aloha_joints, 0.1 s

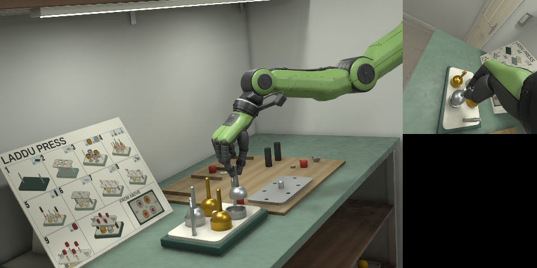R joints 60 -17 39 -64 -14, 729 54 148, -1 -1 -100, 90 44 -1, 0, tips 16 38 124, 17 57 125, 7 45 62, -11 43 55. Torso joints 779. Base. Camera 951 1338 521, -11 -97 -21, -99 14 -10
[1.050, -0.291, 0.675, -1.122, -0.252, 0.00, 0.016, 0.038, 0.124, 0.017, 0.057, 0.125, 0.007, 0.045, 0.062, -0.011, 0.043, 0.055, 0.779, 0.000, 0.000, 0.000]

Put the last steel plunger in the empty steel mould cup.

[1.052, -0.288, 0.634, -1.077, -0.241, 0.00, 0.019, 0.053, 0.119, 0.018, 0.043, 0.120, 0.007, 0.045, 0.062, -0.011, 0.043, 0.055, 0.779, 0.000, 0.000, 0.000]
